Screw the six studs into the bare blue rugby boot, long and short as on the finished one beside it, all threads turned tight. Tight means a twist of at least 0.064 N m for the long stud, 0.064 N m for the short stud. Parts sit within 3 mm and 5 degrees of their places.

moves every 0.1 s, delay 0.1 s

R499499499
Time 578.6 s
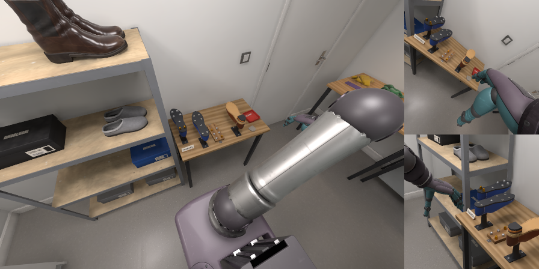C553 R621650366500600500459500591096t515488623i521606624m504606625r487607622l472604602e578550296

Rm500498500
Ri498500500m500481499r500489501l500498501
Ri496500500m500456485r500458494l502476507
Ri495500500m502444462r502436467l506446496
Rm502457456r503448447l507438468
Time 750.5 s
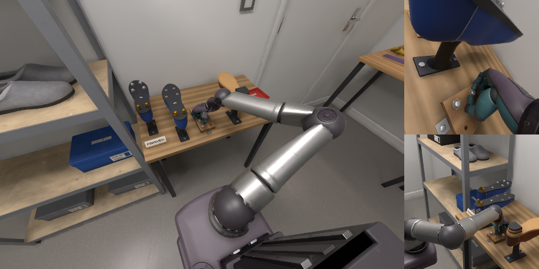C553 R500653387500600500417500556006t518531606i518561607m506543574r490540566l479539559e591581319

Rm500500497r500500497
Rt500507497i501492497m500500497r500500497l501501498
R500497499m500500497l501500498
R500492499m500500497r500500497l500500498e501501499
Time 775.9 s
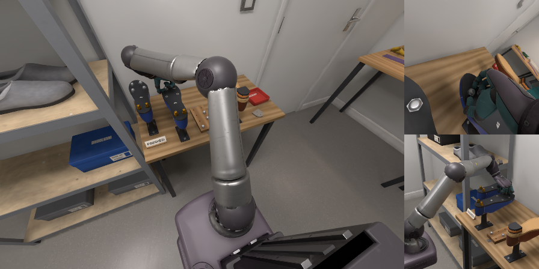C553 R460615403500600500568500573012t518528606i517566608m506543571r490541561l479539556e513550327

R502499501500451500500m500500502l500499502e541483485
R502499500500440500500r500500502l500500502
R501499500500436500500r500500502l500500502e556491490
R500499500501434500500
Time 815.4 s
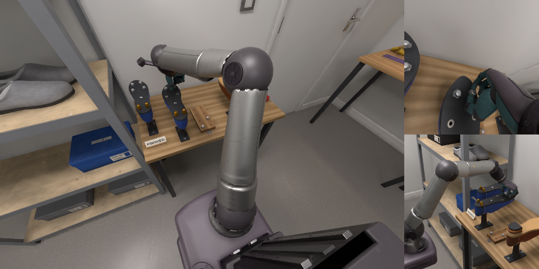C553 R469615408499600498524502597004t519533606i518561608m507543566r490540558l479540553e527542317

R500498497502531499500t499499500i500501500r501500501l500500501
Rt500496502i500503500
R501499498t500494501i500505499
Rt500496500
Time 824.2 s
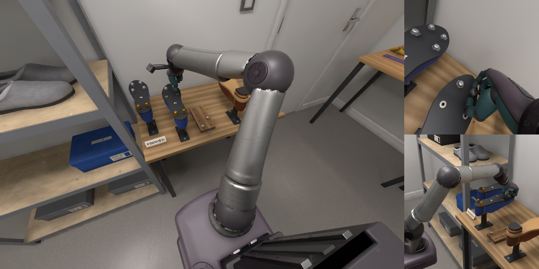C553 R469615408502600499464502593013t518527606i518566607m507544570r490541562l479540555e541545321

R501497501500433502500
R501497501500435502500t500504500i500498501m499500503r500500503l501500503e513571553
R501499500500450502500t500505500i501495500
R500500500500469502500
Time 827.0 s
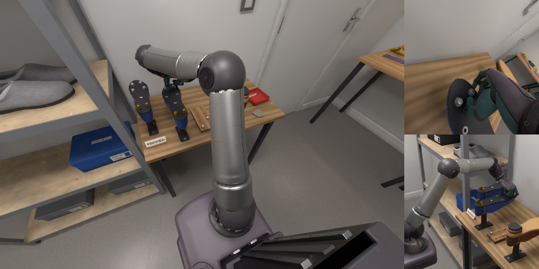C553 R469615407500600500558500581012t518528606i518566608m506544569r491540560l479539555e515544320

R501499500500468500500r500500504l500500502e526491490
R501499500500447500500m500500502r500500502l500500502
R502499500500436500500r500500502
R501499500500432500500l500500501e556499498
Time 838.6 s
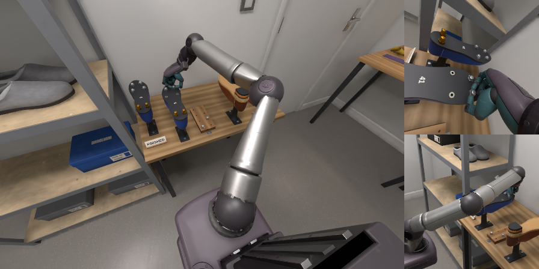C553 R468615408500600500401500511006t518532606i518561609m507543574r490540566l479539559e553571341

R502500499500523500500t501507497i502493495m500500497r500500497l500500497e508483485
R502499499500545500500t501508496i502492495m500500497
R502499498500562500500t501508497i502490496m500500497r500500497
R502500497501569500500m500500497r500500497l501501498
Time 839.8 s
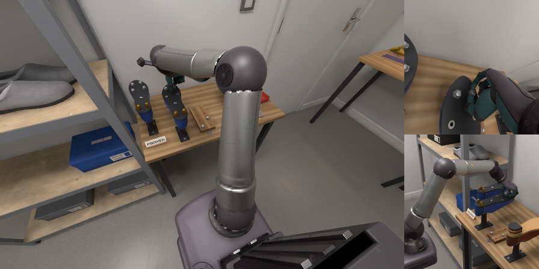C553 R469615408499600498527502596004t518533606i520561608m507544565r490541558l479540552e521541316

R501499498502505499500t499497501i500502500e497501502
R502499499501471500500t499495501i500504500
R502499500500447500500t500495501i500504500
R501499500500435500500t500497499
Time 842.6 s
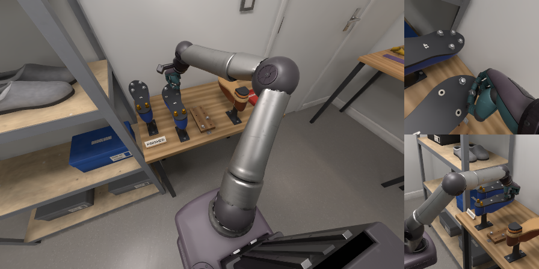C553 R468615408501600499442502582005t518533605i518561608m507544566r491540558l479540553e543547322

R502499497502569500500
R502499497502569500500m500501499r500502499l500501499e444500498
R502498497502569500500
R501498497502565499500t500505498i501492497r500501500
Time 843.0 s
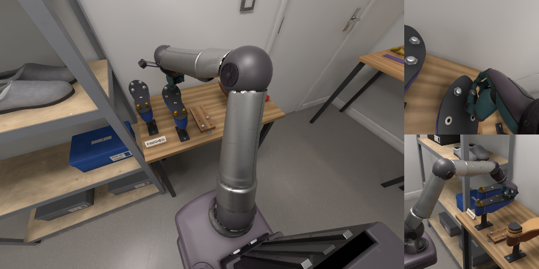C553 R469615408500600498504502600005t518533605i518561607m507544564r490541557l478541551e523540315

R501498497502548499500t499502499i500497499r500499500
R501499497501524499500t500499500i500501500m500499501l500499501
R502499498501492500500t500497500i500504500r500499500
R502499499500465500500t500495501i500505499e527487487
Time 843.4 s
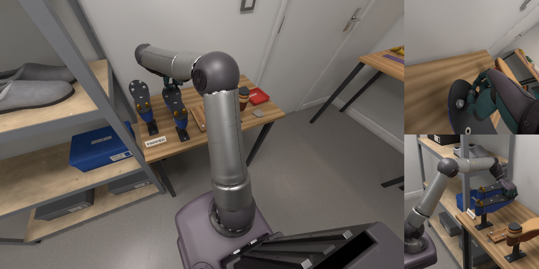C553 R469615407500600500563500578005t519533606i518561608m507545563r490542556l478542551e512545319

R502499500500447500500
R501499501500439500500t499498500m500500503r500499502l501500502
R500499501501436500500t499499500m500500506r500501504l501499504e551493494
R500499500501435500500m500500506r500499506l500499503
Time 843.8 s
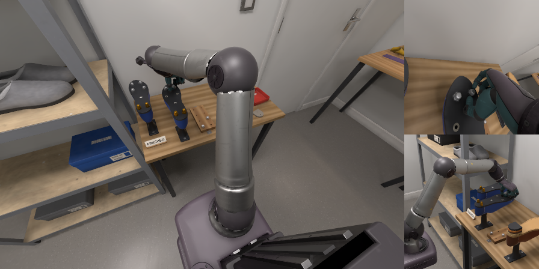C553 R469615408500600499524501597012t519528606i518566607m507544564r490541557l478541552e521540315

R500499501501434500500i499500501m500500505
R500499501501434501500l500500502e567533533
R499498502501434502500i499501502r500500502
R500498501501435502500
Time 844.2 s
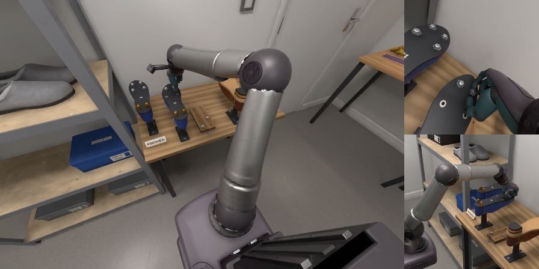C553 R469615408502600499454502589012t518528606i518565606m507543571r490540563l478540555e539544319

R500498501500434502500l501500501
R501499501500437502500t499505500i500496501m499500503r500500502l501499503
R501499500500454502500t500505500r500500502e506551539
R501500500500473502500i501495500
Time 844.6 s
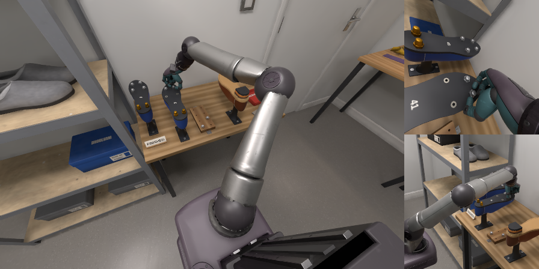C553 R468615408502600500407502537011t518528606i517566608m507543572r490540564l479540558e553562335

Rt500501500i501495500
Rt500498500i500499499
Rt500501499i500496498m500500499r500500499l500500499
R501500499500502500500t500505497i501494496m501500497r500500497l500500497
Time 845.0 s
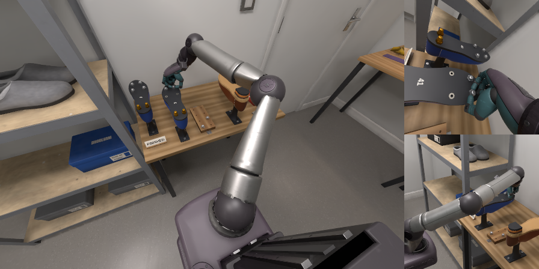C553 R468615408500600500401500514006t518531606i518561608m506543574r490540566l479539560e553570340

R501499499500516500500t501508496i502492495l501500497
R502499499500531500500i502492496m500500497r500500497
R502499498500543500500t501508497i502490496m500500497r500500497l501501497
R502499498500548500500m500500497
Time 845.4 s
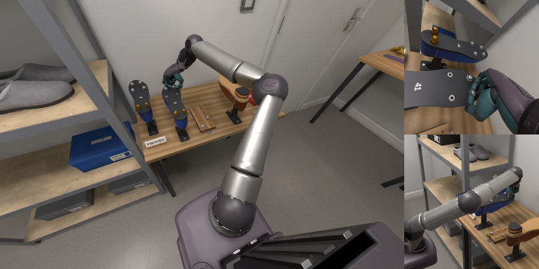C553 R468615408500600500404500528005t518532605i519561607m507543571r490540563l479539557e554566337

R502499498500550501500m500500497r500500497
R502500498501551501500m500500497r500500497l500500498e462450458
R502500498501552500500
R502500498501549500500m500500497r500501498l500500498
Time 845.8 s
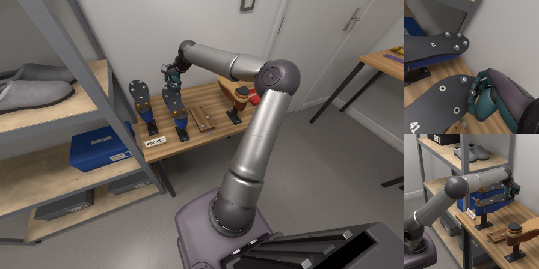C553 R468615408500600499431501573004t516533606i519561608m506543567r491540560l479540554e547550325

R503500498501537500500
Rt505506497i500492496
Rt503502499i500497499m500500501r500499500
R505500500t499499500i500501500r500499501l500500501
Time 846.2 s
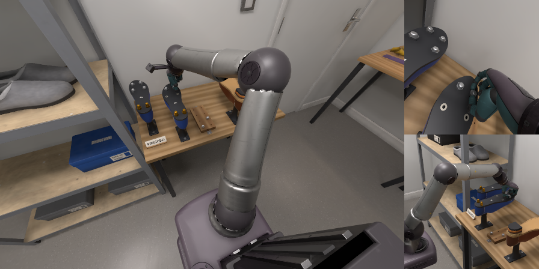C553 R468615408500600500468500595005t515533606i520561608m506543565r491541558l479540552e535541316

Rt498496501i500503499
Rt499494501i500505499m500500501
Rt499495501i500504500
Rt500499499
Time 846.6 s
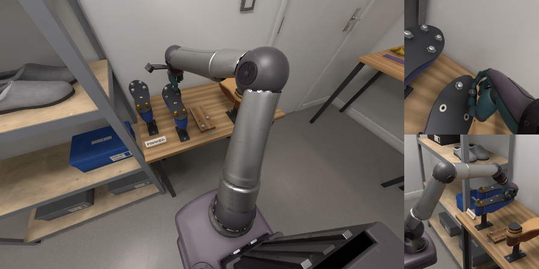C553 R469615408500600500471500596010t514529607i520564608m506543566r491540559l479540553e534541315

R500499499t500500499
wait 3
R500499499
hold
hold
R500491499t501499500i498502499m500500504r500500503l500500502
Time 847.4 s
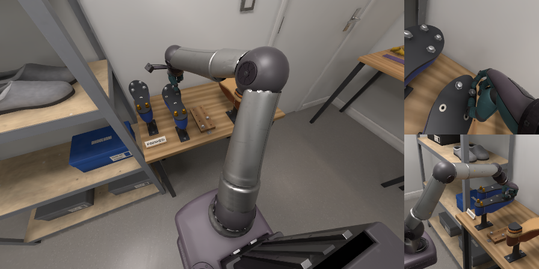C553 R469615408500600500471500596013t514527606i520567608m506543566r491540559l479540553e534541315

R501482498t502498500m500500506
R505472495m500500506l500499505
R511467489t502499500i499500500r500500502
R525472477500496500500m500500502r500500502l500499504e518487470
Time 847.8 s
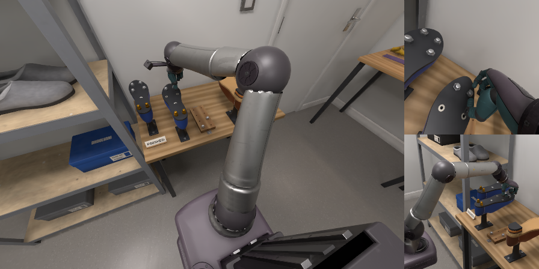C553 R469612408501600500471500596015t515526606i518568607m506543571r491540561l479540555e534540314

R538480465500492500500
R548489457500488500500r499500502
R552495453500486500500
R553499451499486500500r500500502e505483434
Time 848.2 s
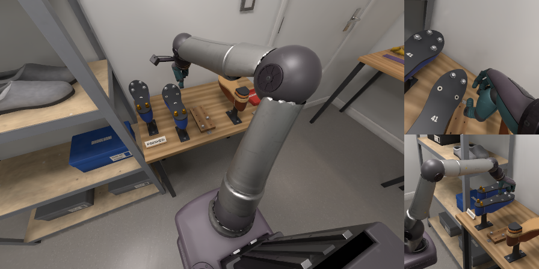C553 R479603399500600501465500594015t517526606i517568608m506543574r491540564l478539559e540535301

R553502451499486500500e484484431
R550508453499486500500r500501501e466487437
R546517458499486500500
R534534470500486500500
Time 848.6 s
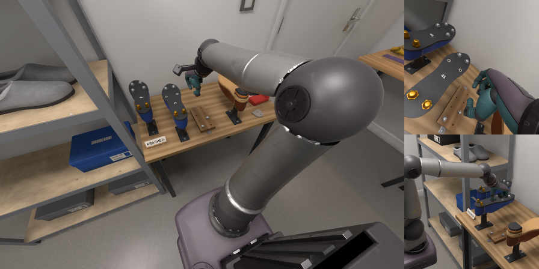C553 R496603383500600500451500587015t517526606i517568608m506543574r490540566l478539559e538529280

R522550482500486501500
R511562491500486501500
R505567496500486500500
R501566498500486500500
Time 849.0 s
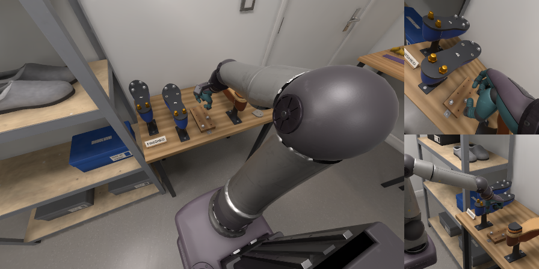C553 R505617376500600500438500578015t517526606i517568608m506543574r490540566l478539559e540529277

R500561499500486500500
R499552499500486500500
R499542499500486500500
R499528498500489500500
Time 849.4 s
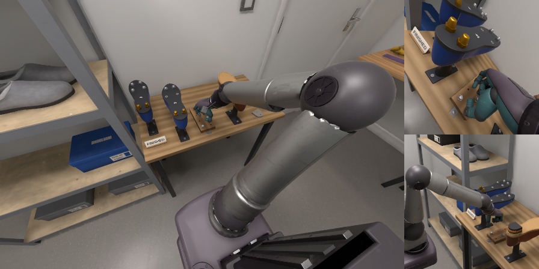C553 R505637376500600500426500568015t517526606i517568608m506543574r490540566l478539559e556536292

hold
R500505499
hold
hold
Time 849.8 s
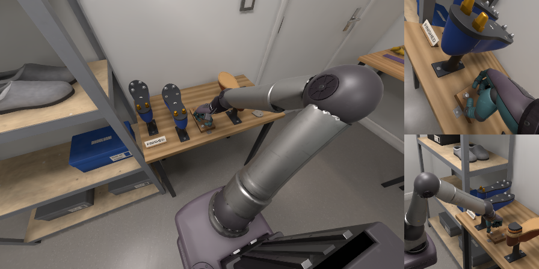C553 R505644375500600500420500560015t517526606i517568608m506543574r490540566l478539559e562540298

hold
R501507500501501500500
R502514501
R502519500500502500500
R501518500
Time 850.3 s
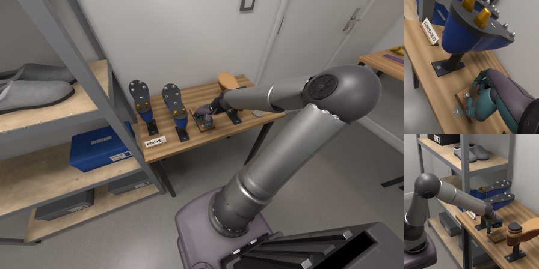C553 R505646376500600500421500561015t517526606i517568608m506543574r490540566l478539559e563541300

R500515500
R500511499
R500508499
R500506499t501505500i500495500
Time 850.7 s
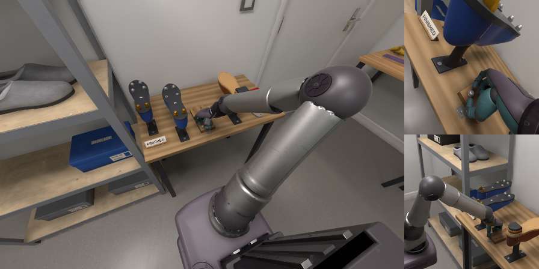C553 R505651376500600500421500562015t517526606i517568608m506543574r490540566l478539559e564543303

hold
hold
R501501499i500496500
Rt500501500i500496501
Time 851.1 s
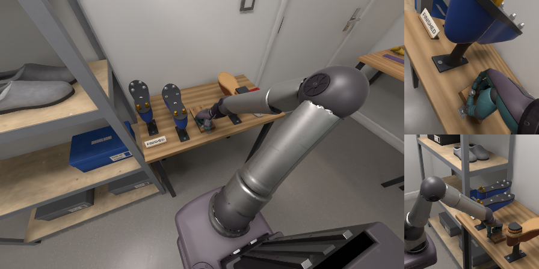C553 R505653376500600500421500562009t517530606i518564607m506543574r490540566l478539559e564544304

Rt500502500i500496501
Rt500503500i501496501
Rt500499500i500499500
Rt500502499i500497499r500500499l501501499
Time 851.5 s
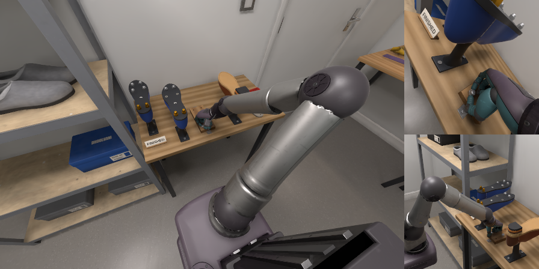C553 R505652376500600500421500562006t517531606i518561608m506543574r490540566l478539559e564544304

Rt501505497i501495497m500500497r500500497l501501497
Rt501507497i501494497
Rm500500497r500500497
R500497499t500507497i501492497m500500497r500500497l500500498
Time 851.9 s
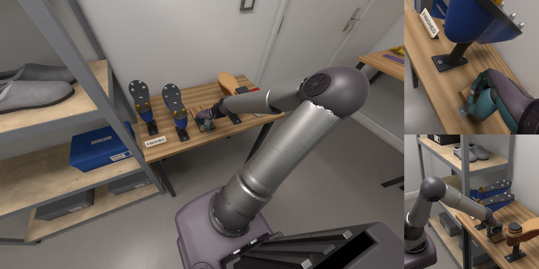C553 R505653376500600500421500562005t518532606i518561607m506543571r490540563l479540557e564544304

R500493499m500500497l500500498
R500487499m500500497r500500497l500501498
R500481499m500500497r500500497l501501498
R500474499
